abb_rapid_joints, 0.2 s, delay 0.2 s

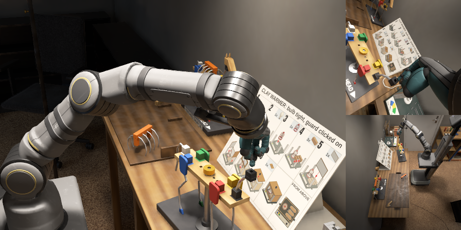R joints 15 37 -47 56 -118 -90 100, 507 -237 306, -1 0 -100, 86 50 -1, 0, tips 18 37 67, 14 40 105, 5 37 63. Torso joints 574. Base. Camera 124 -855 761, 29 85 -44, 95 -32 0
MoveAbsJ [14.8,37.1,-46.9,55.7,-117.5,-90.4,99.8], vmax, fine, tool0;
g_MoveTo 0.0;
Set_thumb [17.9,37.3,67.3];
Set_index [14.4,40.1,104.6];
Set_middle [4.7,36.5,62.8];
Set_torso [574.5];
Set_base [0.0,0.0,0.0];

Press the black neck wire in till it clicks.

MoveAbsJ [14.1,36.9,-46.9,57.4,-117.6,-89.3,98.8], vmax, fine, tool0;
Set_thumb [18.1,37.9,68.0];
Set_index [14.8,40.7,104.9];
Set_middle [4.7,35.9,62.8];
Set_base [0.0,0.1,0.0];
